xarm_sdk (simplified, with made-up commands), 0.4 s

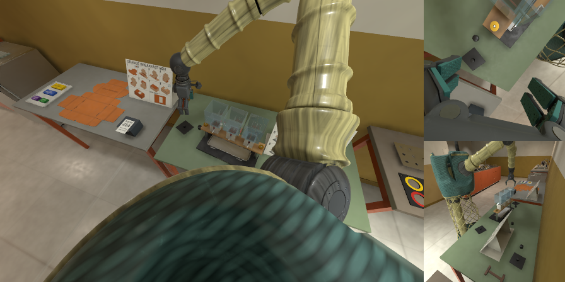R 669 -255 1086, 2 2 -100, -76 65 0, 112. Base. Head -34 57. Camera 109 -39 1637, 45 -31 -84, -56 -83 0
arm.set_servo_cartesian([669.4, -254.6, 1085.7, -179.8, 2.0, -130.8])
arm.set_gripper_position(849)
base.move(0.0, 0.0, 0.0)
head.move(-34.3, 57.2)

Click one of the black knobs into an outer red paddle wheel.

arm.set_servo_cartesian([710.5, -310.6, 987.7, -179.9, 10.3, -111.0])
base.move(0.1, 0.0, 0.0)
head.move(-34.2, 57.2)
